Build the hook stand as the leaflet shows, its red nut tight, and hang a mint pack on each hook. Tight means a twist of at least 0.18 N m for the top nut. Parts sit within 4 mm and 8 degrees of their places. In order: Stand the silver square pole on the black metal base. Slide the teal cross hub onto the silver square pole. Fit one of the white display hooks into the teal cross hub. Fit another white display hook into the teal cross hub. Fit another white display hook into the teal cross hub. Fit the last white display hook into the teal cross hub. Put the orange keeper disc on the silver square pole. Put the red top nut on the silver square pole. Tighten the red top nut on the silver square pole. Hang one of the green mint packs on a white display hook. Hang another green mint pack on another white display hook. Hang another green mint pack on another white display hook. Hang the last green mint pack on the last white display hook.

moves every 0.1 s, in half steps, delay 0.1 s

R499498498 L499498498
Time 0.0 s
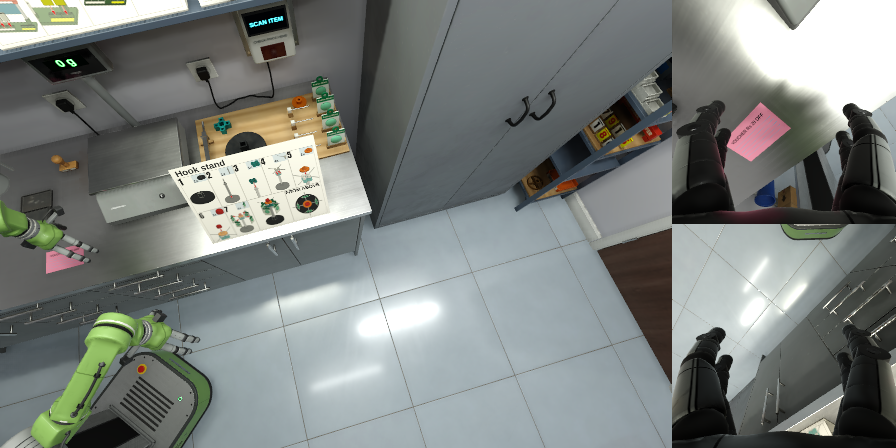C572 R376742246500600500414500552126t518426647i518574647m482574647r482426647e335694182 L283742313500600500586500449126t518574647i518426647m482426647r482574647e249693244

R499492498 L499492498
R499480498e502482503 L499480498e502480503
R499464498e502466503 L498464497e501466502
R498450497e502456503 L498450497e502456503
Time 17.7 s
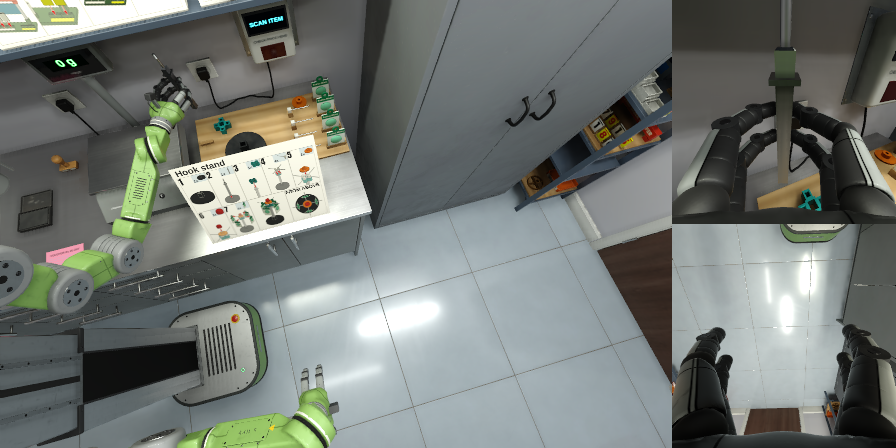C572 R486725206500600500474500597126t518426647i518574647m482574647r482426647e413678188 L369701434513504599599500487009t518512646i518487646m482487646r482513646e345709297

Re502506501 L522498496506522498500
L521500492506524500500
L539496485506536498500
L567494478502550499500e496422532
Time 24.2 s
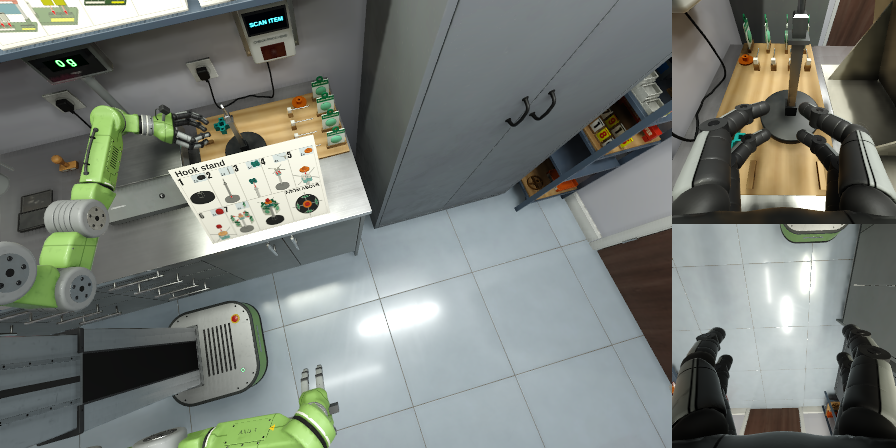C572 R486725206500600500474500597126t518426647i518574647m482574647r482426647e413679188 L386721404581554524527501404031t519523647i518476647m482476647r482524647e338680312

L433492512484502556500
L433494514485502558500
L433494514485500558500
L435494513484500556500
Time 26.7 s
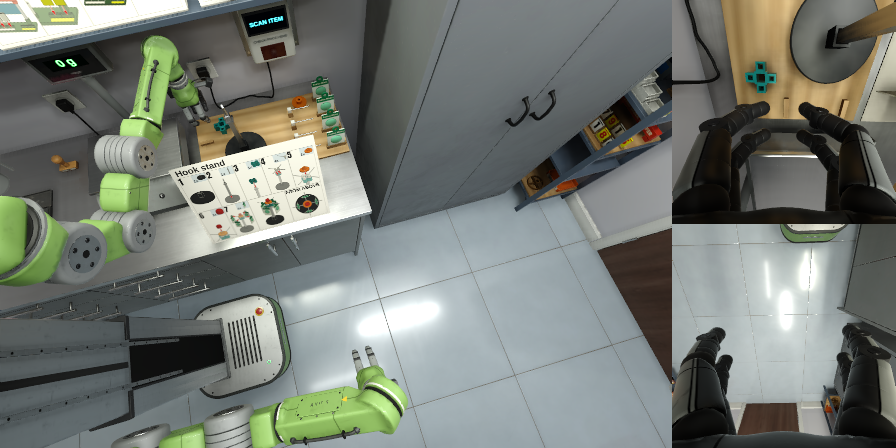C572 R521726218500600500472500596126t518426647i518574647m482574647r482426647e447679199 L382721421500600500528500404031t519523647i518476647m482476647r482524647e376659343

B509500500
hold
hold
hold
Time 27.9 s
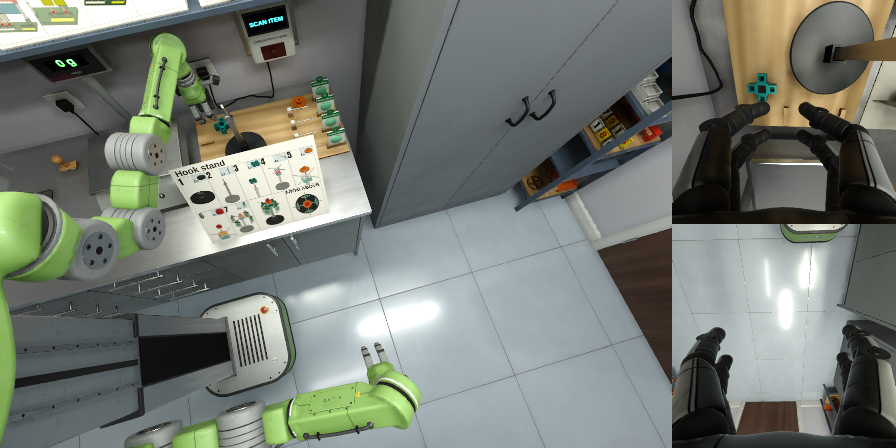C572 R525725220500600500472500596126t518426647i518574647m482574647r482426647e452679200 L386721422500600500528500404031t519523647i518476647m482476647r482524647e381659345

L498552525500502500500
L496562532
L496568532502502500500
L495564530
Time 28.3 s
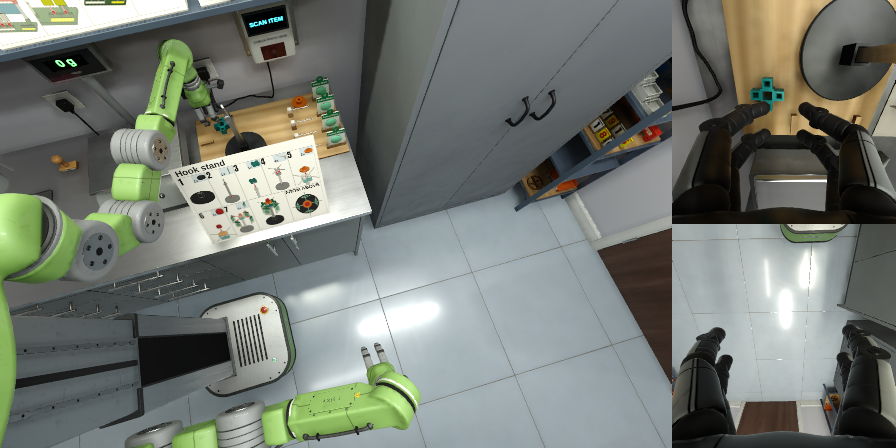C572 R525725220500600500472500596126t518426647i518574647m482574647r482426647e452679200 L385732427500600499527499404031t519523647i518476647m482476647r482524647e380663351

L494550524504502499500
L496532516
L497516505
hold
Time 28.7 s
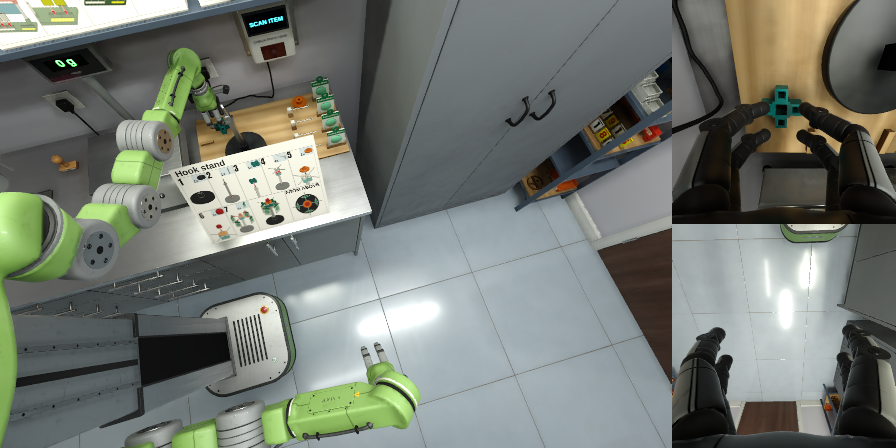C572 R525725220500600500472500596126t518426647i518574647m482574647r482426647e452679200 L384743433500600499526499404031t519523647i518476647m482476647r482524647e380664358

hold
hold
L500518500
L500538500
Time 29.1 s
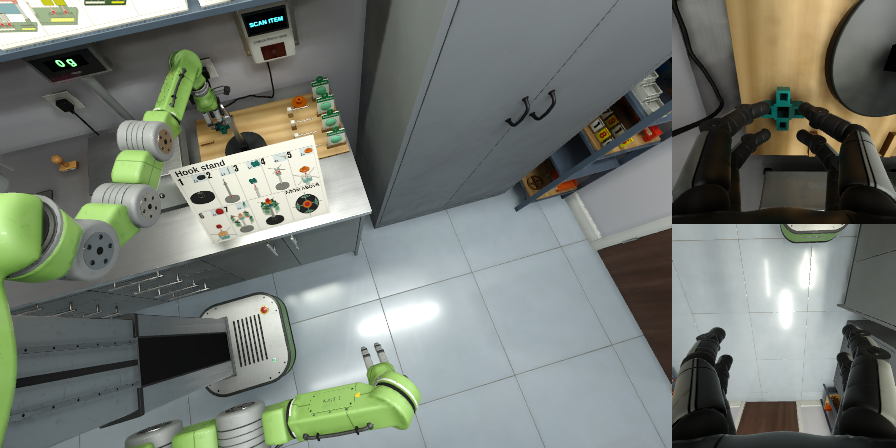C572 R525725220500600500472500596126t518426647i518574647m482574647r482426647e452679200 L384744433500600500526500404031t519523647i518476647m482476647r482524647e380665358

L500544500
L500538500
L500520498
L499504496
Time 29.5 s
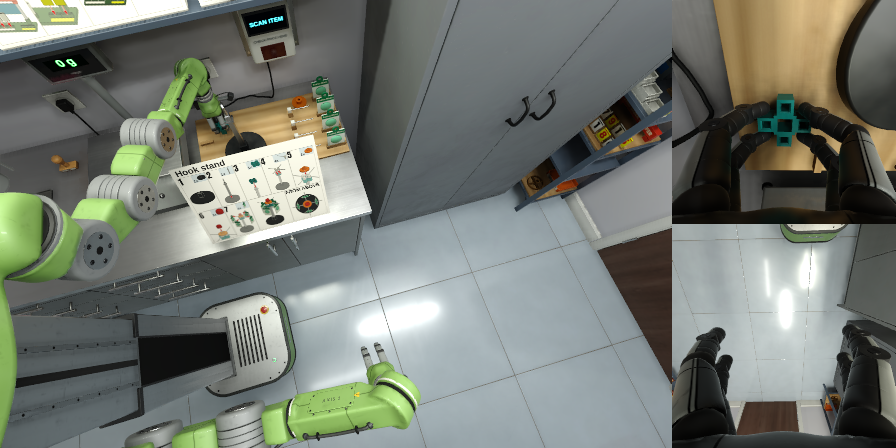C572 R525725220500600500472500596126t518426647i518574647m482574647r482426647e452679200 L385753434500600500526500404031t519523647i518476647m482476647r482524647e381667360

hold
hold
hold
hold
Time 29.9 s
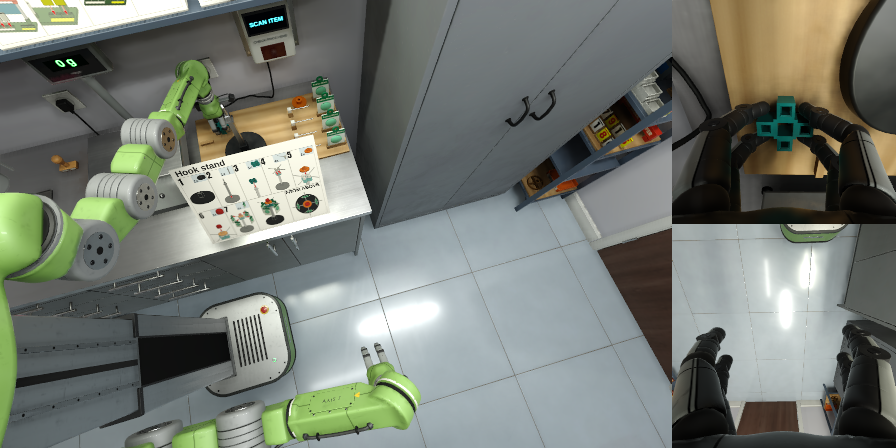C572 R525725220500600500472500596126t518426647i518574647m482574647r482426647e452679200 L385754434500600500526500404031t519523647i518476647m482476647r482524647e381667361

L499498496t500495500i500505500m500506500r500495500
hold
Lt500495500i500505500m500506500r500495500
Lt500495500i500505500m500506500r500495500
Lt500495500i500505500m500506500r500495500
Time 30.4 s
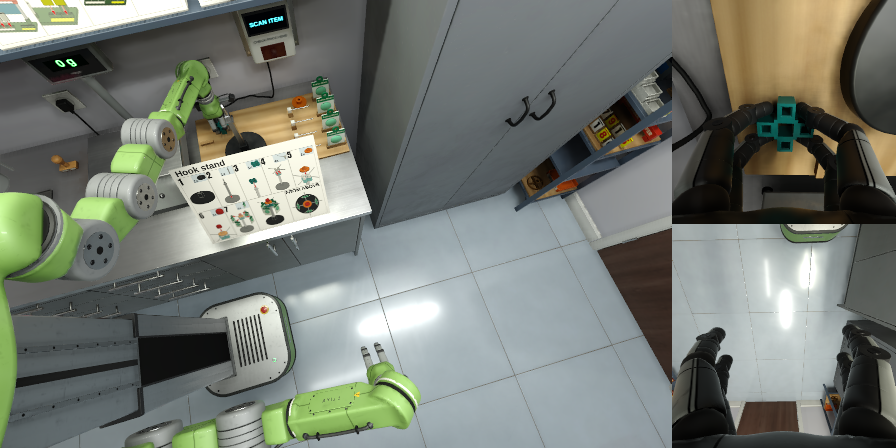C572 R525725220500600500472500596126t518426647i518574647m482574647r482426647e452679200 L385754434500600500526500404022t519519647i518480647m482481647r482520647e381667361

Lt500495500i500505500m500506500r500494500
Lt500501500i500505500m500501499r500499500
Lt500494498i500509497m500511496r500491497
Lt500483492i500523488m500525487r500476488
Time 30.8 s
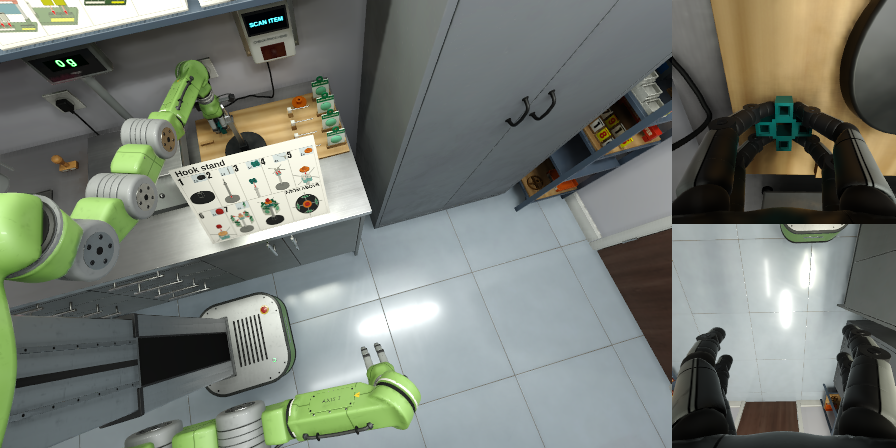C572 R525725220500600500472500596126t518426647i518574647m482574647r482426647e452679200 L385754434500600500526500404016t519516647i518484647m482484648r482517647e381667361

Lt500473486i500534479m500537479r500464479
Lt500472484i500536477m500537476r500462476
Li500535478m500536478r500463477
Le501510496
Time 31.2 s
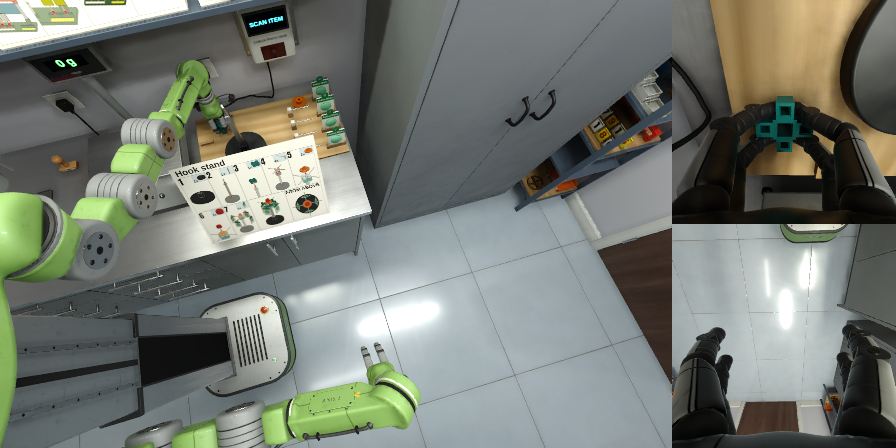C572 R525725220500600500472500596126t518426647i518574647m482574647r482426647e452679200 L385754434500600500526500404011t519514646i518486646m482487646r482515646e381667361

hold
Lt499474486e501510496
hold
hold
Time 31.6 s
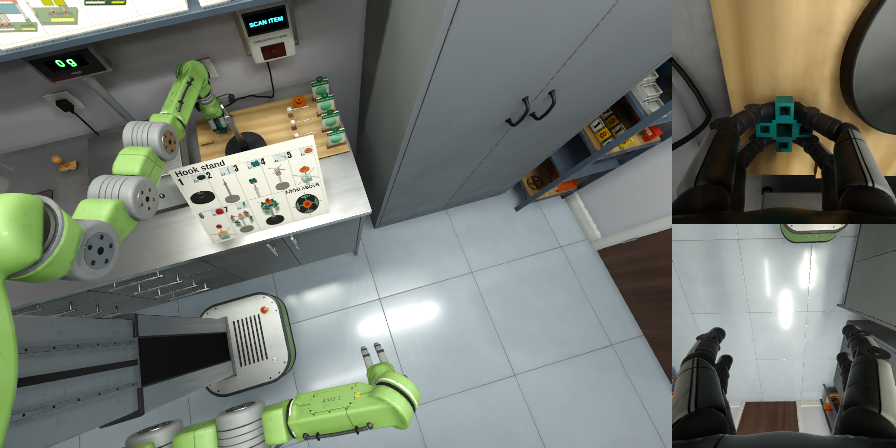C572 R525725220500600500472500596126t518426647i518574647m482574647r482426647e452679200 L385754434500600500526500404011t519514646i518486646m482487646r482514646e380669360

hold
L499492494
L499480496
L499470494
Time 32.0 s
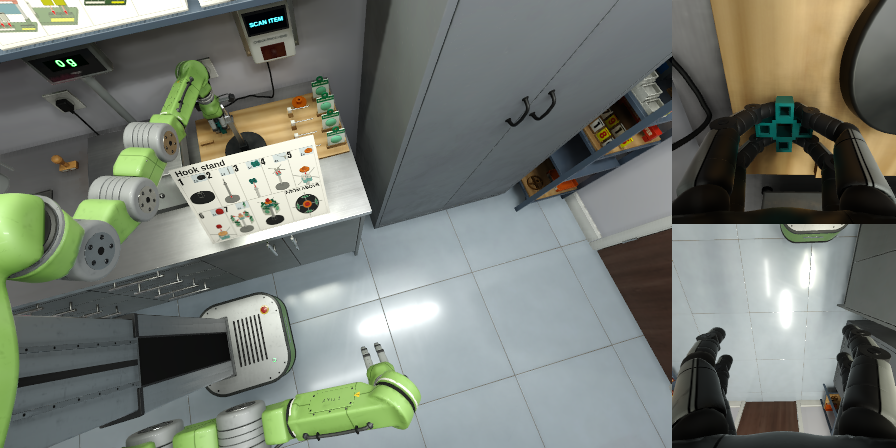C572 R525725220500600500472500596126t518426647i518574647m482574647r482426647e452679200 L385754434500600500526500404011t519514646i518486646m482487646r482514646e381669360

L499464494
L499464494e500496494
L499466496e501496498
L497474497
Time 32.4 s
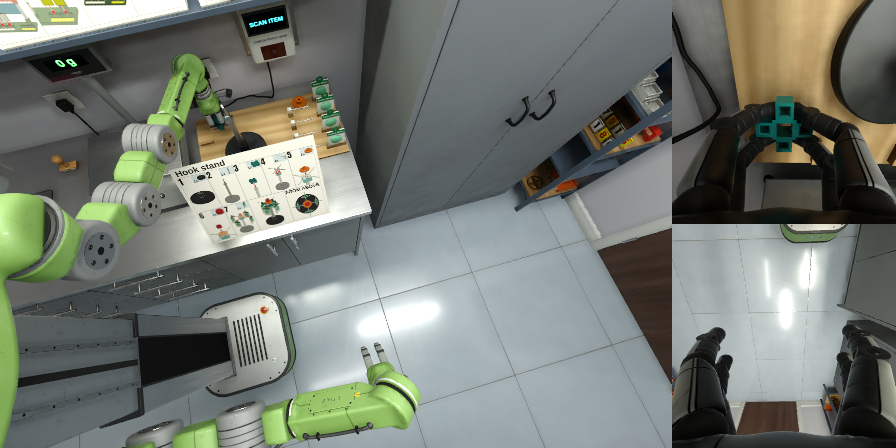C572 R525725220500600500472500596126t518426647i518574647m482574647r482426647e452679200 L385747434500600500526500403011t519514646i518486646m482487646r482514646e380669358

hold
hold
L499496496
hold
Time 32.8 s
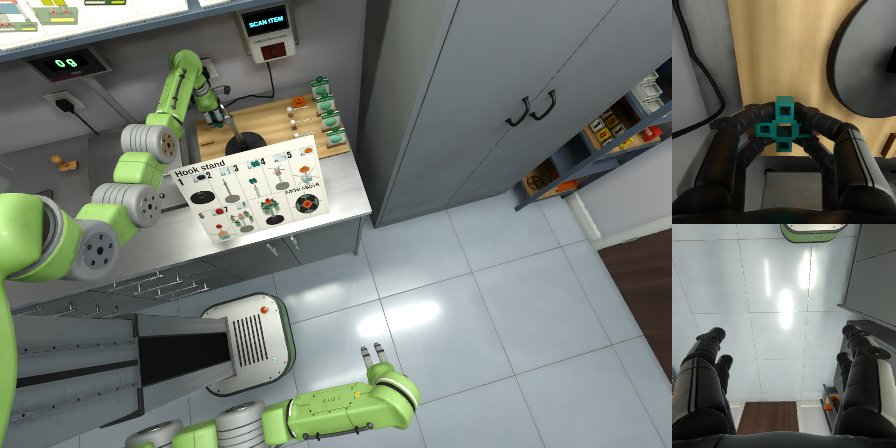C572 R525725220500600500472500596126t518426647i518574647m482574647r482426647e452679200 L385744434500600500526500404011t519514646i518486646m482487646r482514646e380668357

hold
hold
L522494499
L549492498
L575484494502500500500
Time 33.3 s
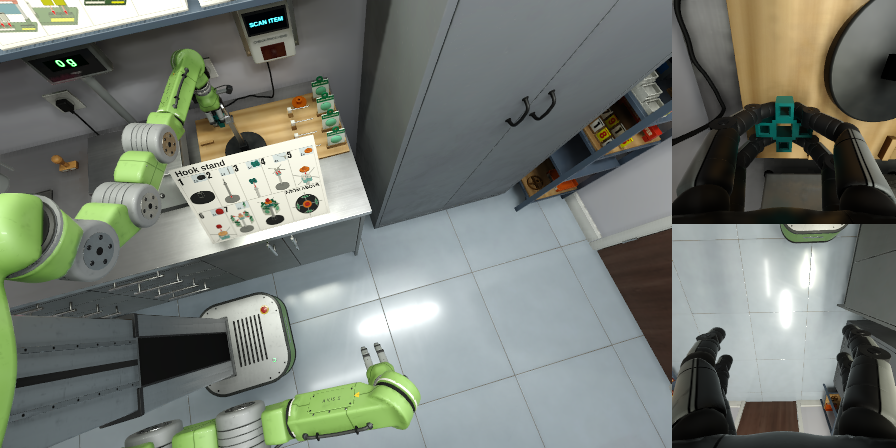C572 R525725220500600500472500596126t518426647i518574647m482574647r482426647e452679200 L388744434501600500526500403011t519514646i518486646m482487646r482514646e381668358

L590474488
L594460481504500499500e547504482
L590450473e543506475
L580442466e537498476
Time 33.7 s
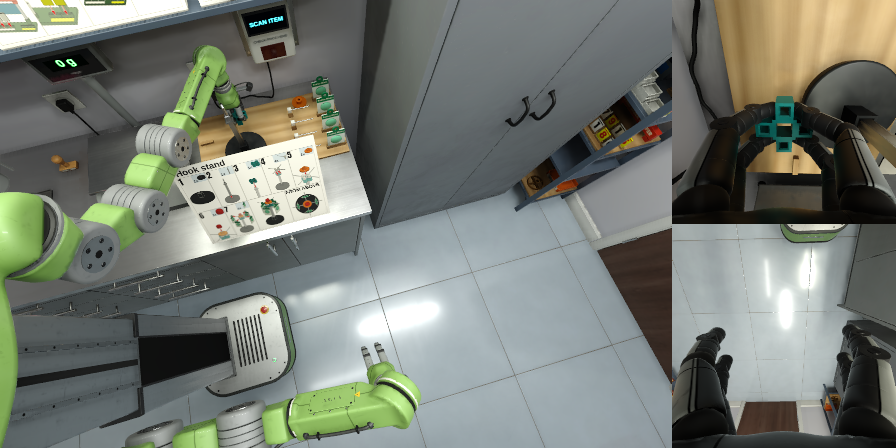C572 R525725220500600500472500596126t518426647i518574647m482574647r482426647e452679200 L408738432501600502526502404011t519514646i518486646m482487646r482514646e390667355

Re502498501 L571432462501500498500e533488475
L559426454
L551420450502500500500
L541416449
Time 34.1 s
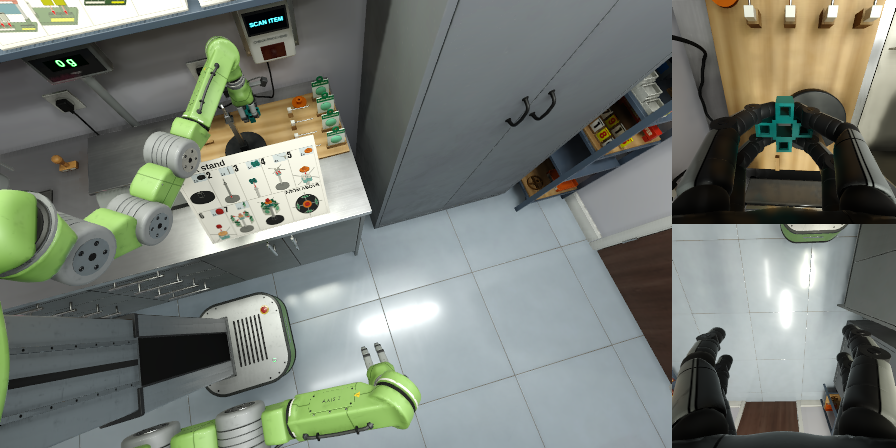C572 R525725220500600500472500596126t518426647i518574647m482574647r482426647e452679200 L423723424501600504526504404011t519514646i518486646m482487646r482514646e397666348

L530410447500500498500
L517408446500500498500
L505408445
Re502502501 L487406448500500500500e495462470
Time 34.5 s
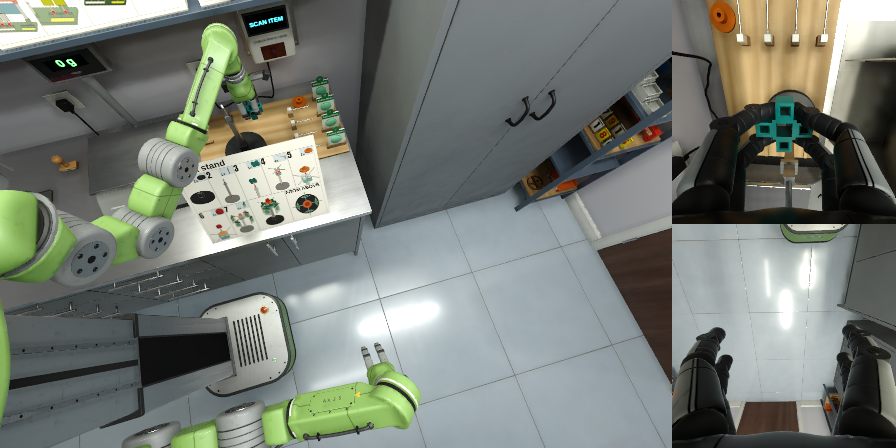C572 R525725220500600500472500596126t518426647i518574647m482574647r482426647e452679200 L429703412502600506526506404011t519514646i518486646m482487646r482514646e399660340

L470410454
L447424468500500500500e475474482
L426444484502500500500e468486489
L422474503e467494500
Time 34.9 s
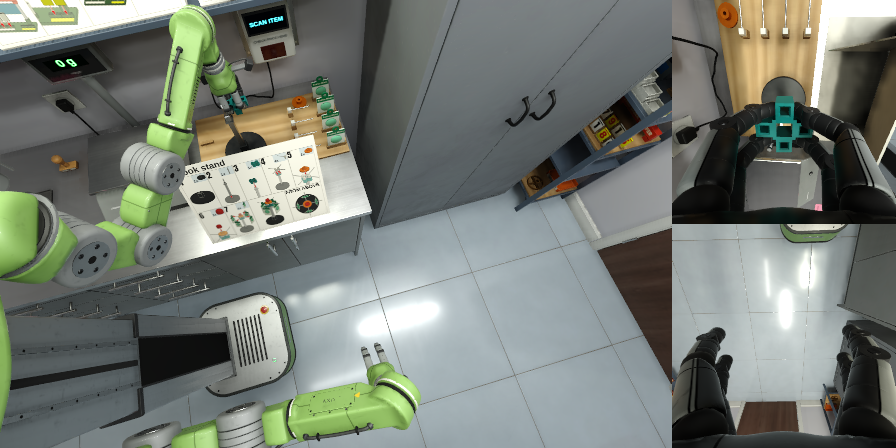C572 R525726220500600500472500596126t518426647i518574647m482574647r482426647e452679200 L422686404503600509526508404011t519514646i518486646m482487646r482514646e396654333

L434500515e474498513
Re504494501 L460522512494500501500e488510517
L486534503492500502500e499512513
L500538498492500502500e502510510
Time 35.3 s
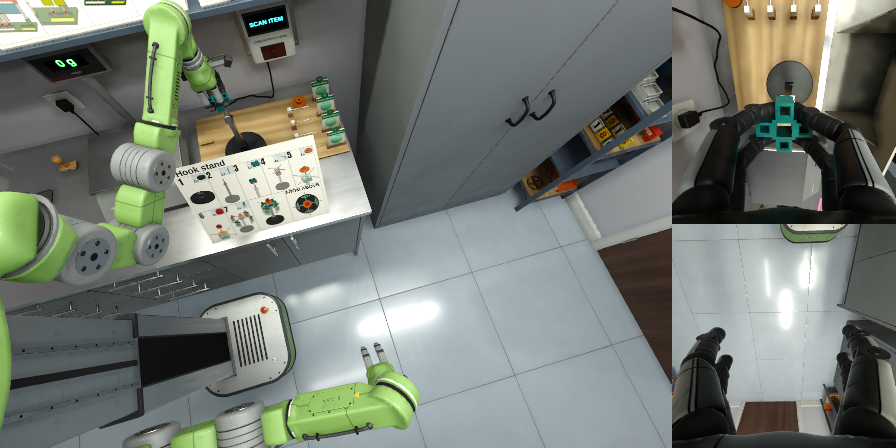C572 R525725220500600500472500596126t518426647i518574647m482574647r482426647e452679200 L410688407503600507526506404011t519514646i518486646m482487646r482514646e390655334

L499536496493500504500
L499534496494500501500
L497530497496500501500
L495518497
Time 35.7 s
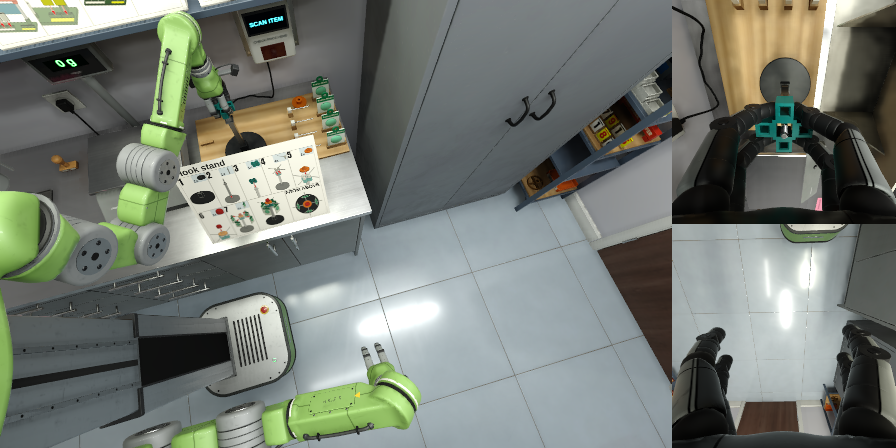C572 R525725220500600500472500596126t518426647i518574647m482574647r482426647e452679200 L411696407501600501526501403011t519514646i518486646m482487646r482514646e391657335

L498504499
L500498498500500500500
hold
Lt500473485i500536478m500535479r500464478
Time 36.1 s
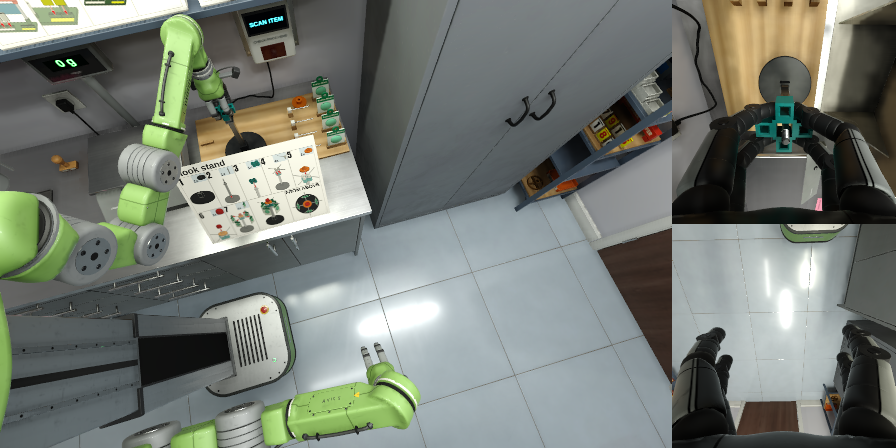C572 R525725220500600500472500596126t518426647i518574647m482574647r482426647e452679200 L411698407501600500526500403011t519514646i518486646m482487646r482514646e391659335

hold
L497502495
L497510495500498498500
L497518497
L497522497
